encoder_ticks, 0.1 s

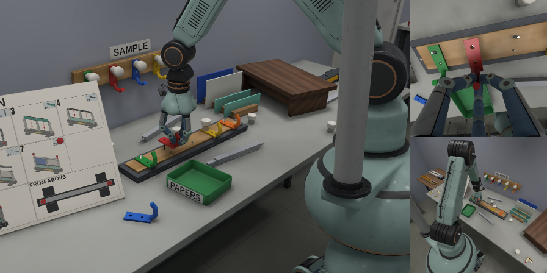R joints -21 34 110 -6 30 156, 417 173 87, -1 0 -100, -64 -77 1, 6, tips 0 -12 146, 8 4 146, -10 5 146. Torso joints 279. Base. Camera -363 905 662, 60 -65 -47, -72 -69 4
1805,2435,3297,1984,2385,3822,6,0,-12,146,8,4,146,-10,5,146,279,0,0,2048

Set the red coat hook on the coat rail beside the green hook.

1805,2442,3295,1984,2381,3823,0,0,3,138,-10,-6,134,8,-6,134,279,0,0,2048
